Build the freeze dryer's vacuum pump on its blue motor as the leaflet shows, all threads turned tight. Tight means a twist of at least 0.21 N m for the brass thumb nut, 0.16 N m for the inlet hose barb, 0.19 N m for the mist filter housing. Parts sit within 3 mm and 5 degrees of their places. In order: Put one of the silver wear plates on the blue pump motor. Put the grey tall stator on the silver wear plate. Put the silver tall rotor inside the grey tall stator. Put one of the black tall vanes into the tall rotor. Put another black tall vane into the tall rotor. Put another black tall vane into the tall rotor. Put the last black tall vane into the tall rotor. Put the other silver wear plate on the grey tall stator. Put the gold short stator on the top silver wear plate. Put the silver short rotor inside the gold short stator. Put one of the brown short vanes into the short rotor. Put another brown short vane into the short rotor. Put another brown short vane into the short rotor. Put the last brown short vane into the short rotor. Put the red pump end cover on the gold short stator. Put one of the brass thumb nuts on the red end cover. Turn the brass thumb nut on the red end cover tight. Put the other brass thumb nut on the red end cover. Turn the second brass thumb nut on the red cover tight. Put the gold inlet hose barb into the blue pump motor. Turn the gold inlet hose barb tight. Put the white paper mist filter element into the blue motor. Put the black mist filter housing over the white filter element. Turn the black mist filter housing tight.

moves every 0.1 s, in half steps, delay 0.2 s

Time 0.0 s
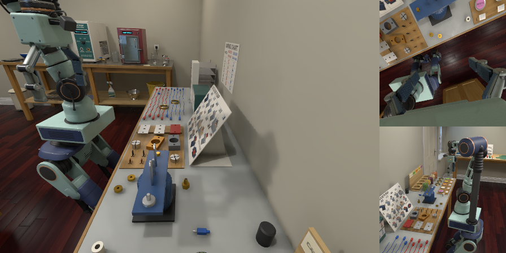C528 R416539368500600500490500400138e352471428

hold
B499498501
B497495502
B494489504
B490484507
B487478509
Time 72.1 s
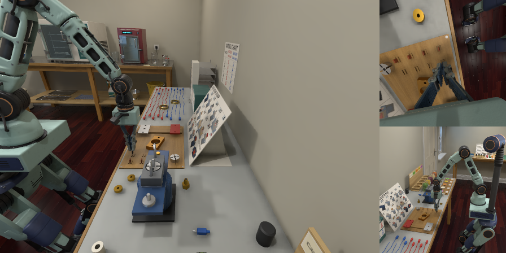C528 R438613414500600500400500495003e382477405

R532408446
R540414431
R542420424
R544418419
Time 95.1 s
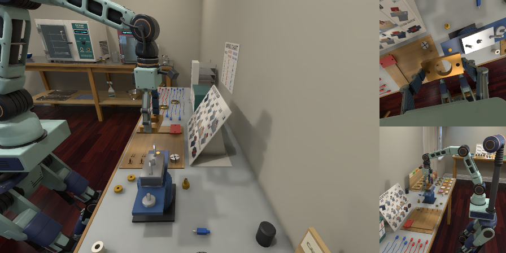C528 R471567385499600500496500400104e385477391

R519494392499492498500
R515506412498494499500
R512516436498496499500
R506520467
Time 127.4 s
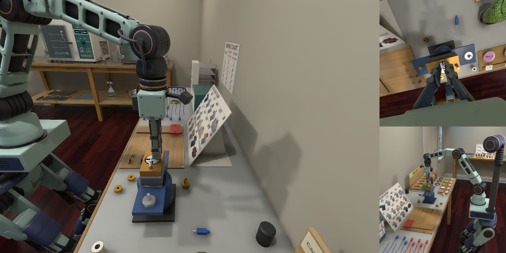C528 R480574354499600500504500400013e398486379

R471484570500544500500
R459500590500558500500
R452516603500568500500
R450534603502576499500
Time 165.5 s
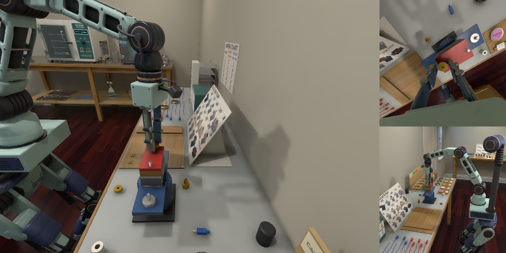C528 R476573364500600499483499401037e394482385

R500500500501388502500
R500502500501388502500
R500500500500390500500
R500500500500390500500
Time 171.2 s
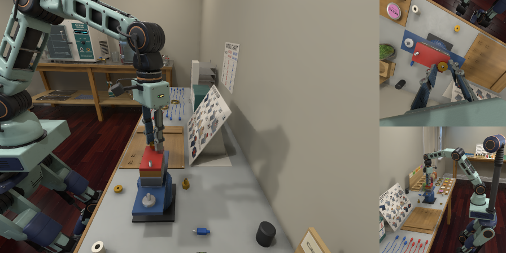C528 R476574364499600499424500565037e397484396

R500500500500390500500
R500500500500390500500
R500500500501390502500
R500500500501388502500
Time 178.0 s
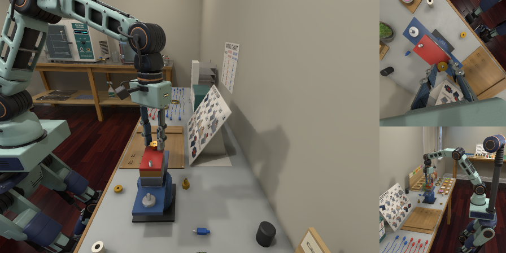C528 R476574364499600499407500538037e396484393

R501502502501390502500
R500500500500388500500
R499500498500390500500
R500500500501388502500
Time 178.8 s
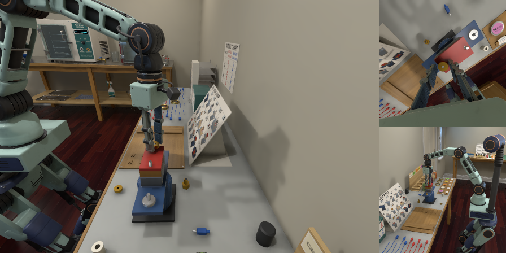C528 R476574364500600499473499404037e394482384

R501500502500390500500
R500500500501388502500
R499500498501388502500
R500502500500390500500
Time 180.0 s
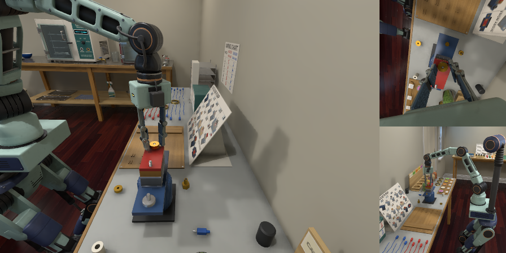C528 R476574364500600499576501565037e391483372

R500500500
R500500500500508500500
R500500500500548500500
R500500500502590499500
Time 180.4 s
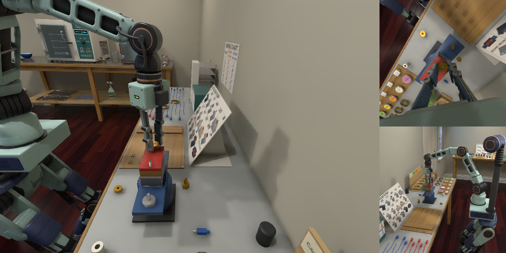C528 R476574364500600499555501583027e391483370

R500500500502608499500
R500500500499610498500
R500500500499612498500
R500500500499612498500
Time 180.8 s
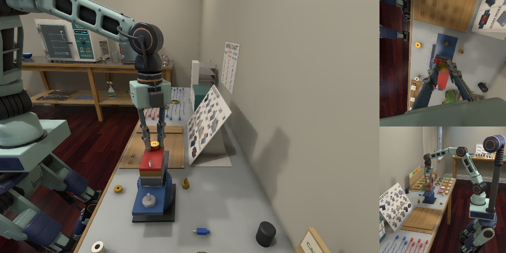C528 R476574364499600499591501542027e392483373

R500500500499612498500
R500500500499610498500
R498500501499612498500
R498500501499610498500
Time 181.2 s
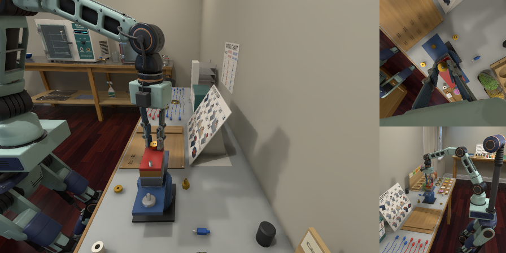C528 R476574364499600500592501460027e393483377

R498500501498612499500
R498500501498610499500
R498500501498612499500
R498498501498610499500
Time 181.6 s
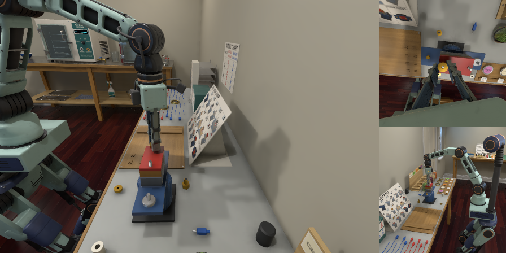C528 R476574364499600500530500405027e393483381

R498498501499612498500
R499498502500612500500
R499498502500610500500
R499498502499612498500
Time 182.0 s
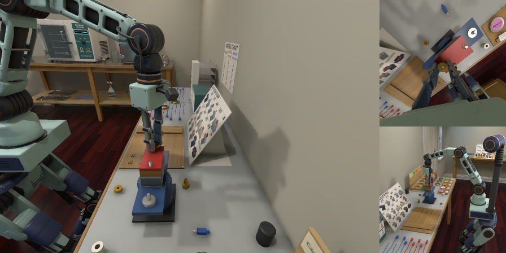C528 R476574364500600500448500414027e394482386

R499498502499612498500
R499498502499610498500
R499498502499612498500
R501498502499612498500e507506529
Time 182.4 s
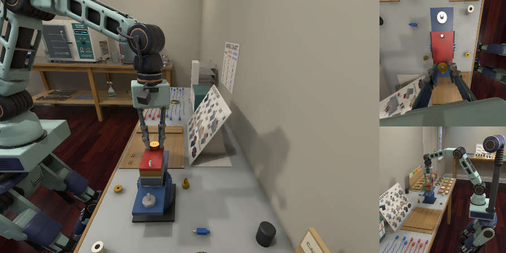C528 R476574364500600499402499482027e395483390

R501498502499610498500
R501498502499612496500
R501498502499612496500
R501498502499604498500
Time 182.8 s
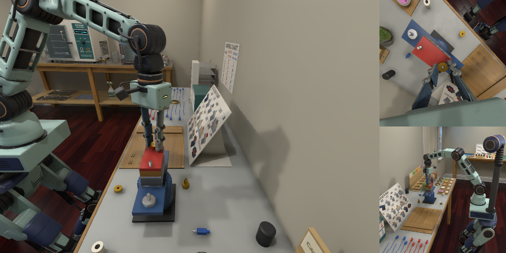C528 R476574364499600500421499561027e397485395

R501498502498562499500
R501498502498520499500
hold
hold
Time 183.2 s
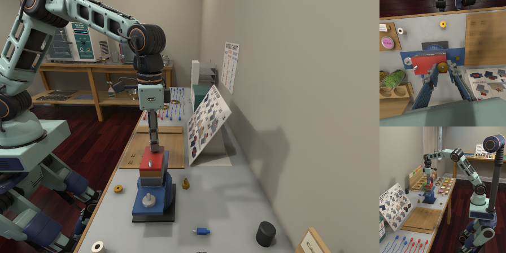C528 R476574364499600500479500598027e399486399

R501498502499500498510
hold
hold
hold
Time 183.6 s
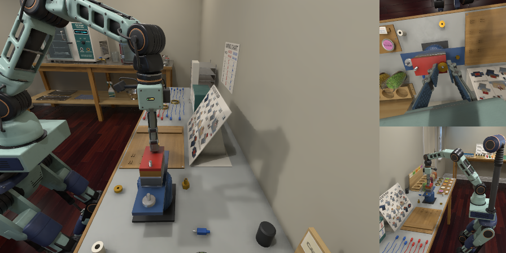C528 R476574364500600500481500598027e398486399

R499500498498492501500
R499500498499452502500
R500500500501410502500
R502500499501392502500
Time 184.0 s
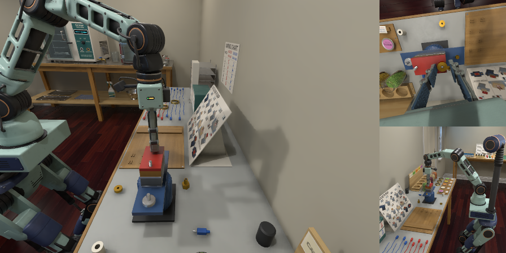C528 R476574364500600499479501598037e398485400

R500500500500390500500
R500500500501390502500
R499500498501388502500
R500500500500388500500
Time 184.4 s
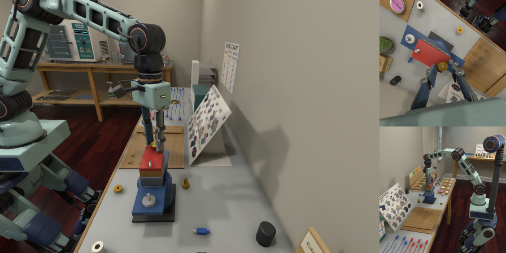C528 R476574364500600499418500557037e397484395

R498500501500392500500
R500500500501390502500
R502500499501390502500
R500500500501390502500
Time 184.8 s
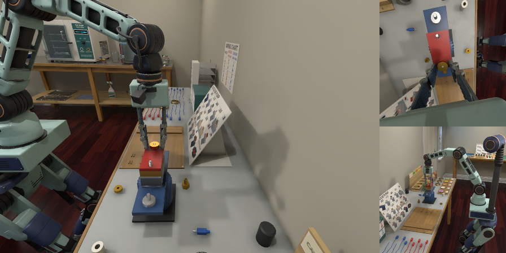C528 R476574364500600499403500475037e395483390

R498500501500388500500
R500500500500390500500
R500500500499388502500
R500500500499388502500
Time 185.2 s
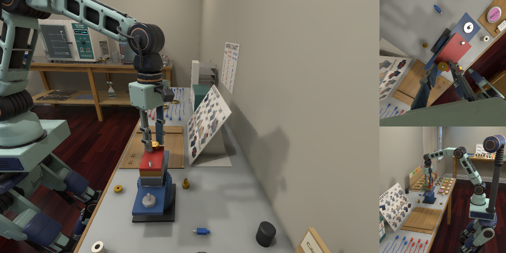C528 R476574364500600499453499412037e394482386

R500502500501388502500
R500502500501388502500
R500502500501388502500
R500500500500388500500
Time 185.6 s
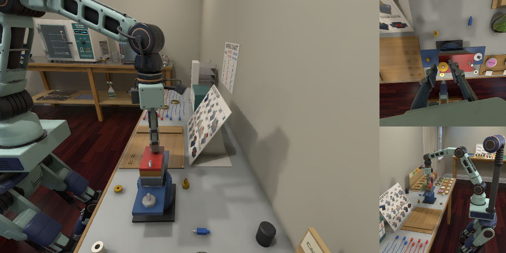C528 R476574364499600499535499406037e393482382

R500500500500390500500
R498500501501390502500
R500500500501388502500
R500500500500388500500
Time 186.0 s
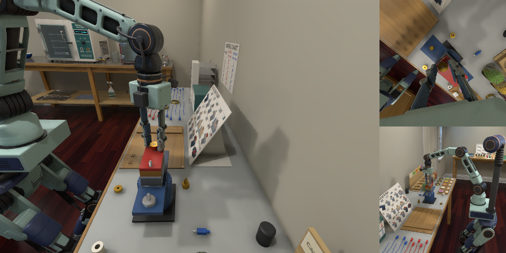C528 R476574364500600499593500464037e392482377

R500500500500390500500
R500500500501388502500
R500500500501396502481
R500500500500434500500
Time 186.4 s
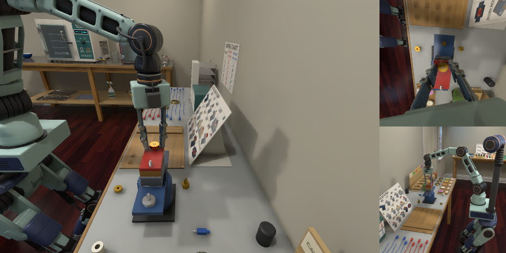C528 R476574364500600499589501547037e391483373

hold
hold
R500500500500508500500
R500500500500546500500
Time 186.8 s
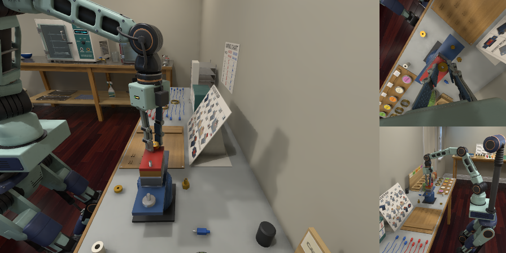C528 R476574364500600499555501583027e391483370

R500500500500588500500
R500500500499606498500
R500500500499610498500
R500500500499610498500
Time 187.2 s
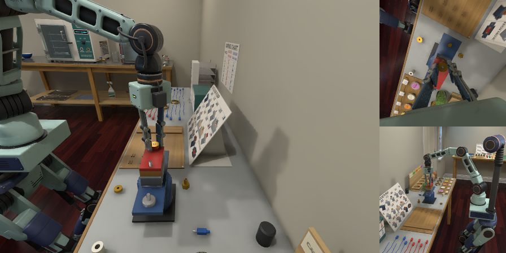C528 R476574364499600499580501560027e392483372

R500500500499608498500
R500500500499608498500
R500500500499606498500
R498500501499608496500
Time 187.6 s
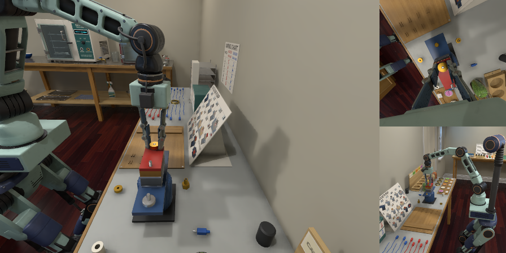C528 R476574364499600499598501480027e393483376

R498500501499612496500
R498500501498610499500
R498500501498608501500
R498500501500610500500
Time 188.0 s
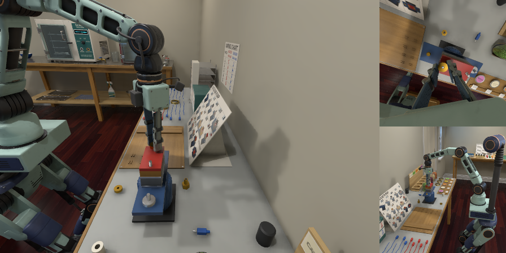C528 R476574364500600500552500415027e393482380

R498500501500612500500
R498498501499608498500
R499498502499608498500
R499498502499610498500
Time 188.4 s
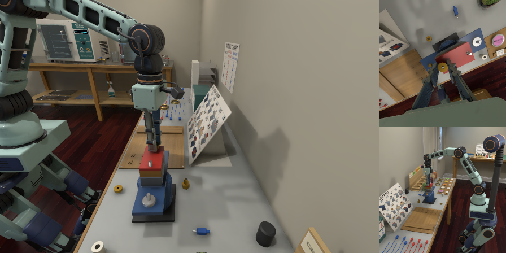C528 R476574364500600500472500404027e394483385

R499498502500610500500
R499498502499610498500
R499498502499606498500
R499498502499586498500
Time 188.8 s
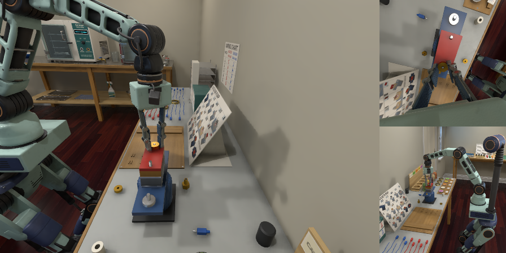C528 R476575364499600499411499455027e395483389

R499498502499566498500
R501498502499556498500
R501498502499554498500
R501498502499554498500
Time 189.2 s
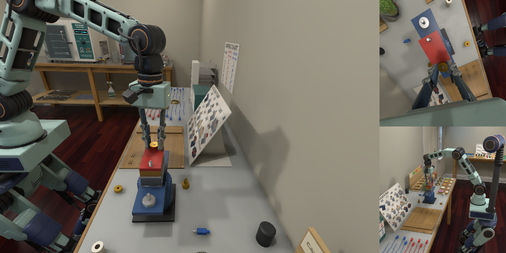C528 R476575364499600499402499520027e396484392

R501498502499552498500
R501498502499532496500
hold
R501498502499502498500
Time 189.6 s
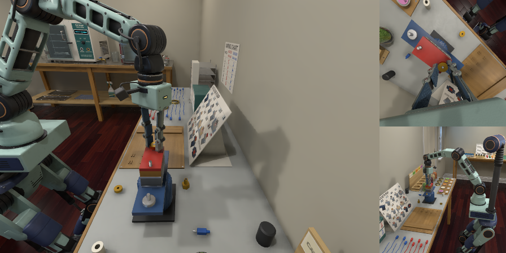C528 R476575364498600499418499557027e397485394

hold
hold
R501498502499524498500
R501498502499546498500
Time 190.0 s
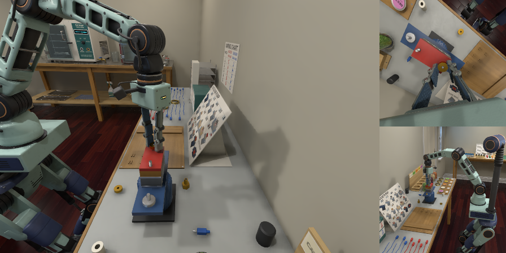C528 R476575364499600499421500561027e397484395

R501498502499554498500
R501498502499554498500
R501498502499534498500
hold
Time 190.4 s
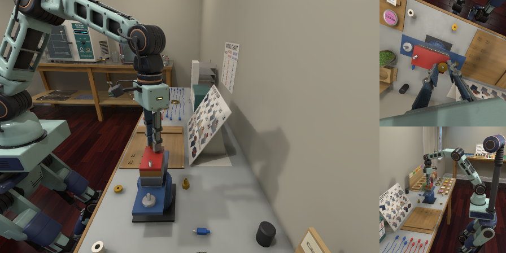C528 R476575364499600499444500583027e397485396

hold
R501498502499504498510
hold
R500498500
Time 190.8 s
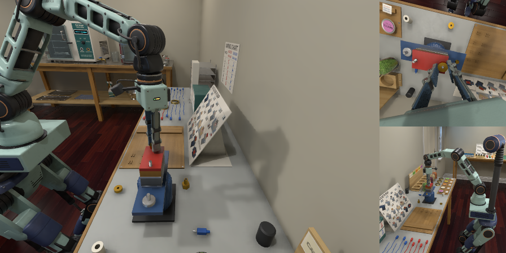C528 R476575364499600499451500587027e398485397

hold
R500498500
R500488500
R498474501500498500500
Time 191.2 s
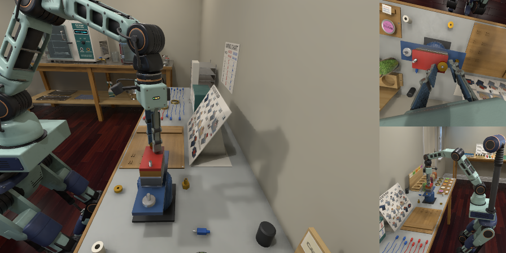C528 R476574364500600499453501588037e397485397

R492458500501490502500
R481448500501478502505
R458458500500452500500
R435480501500428500500
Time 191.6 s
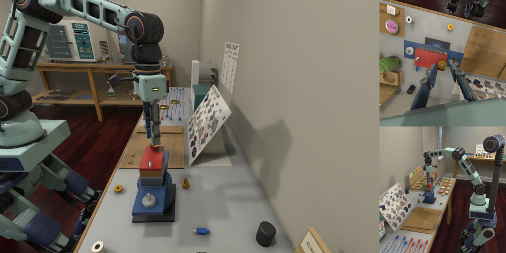C528 R475567364499600499448500585037e396484397

R427502501501412502500
R427516501501402502500
R434530502501400502500
R440542502501400502500
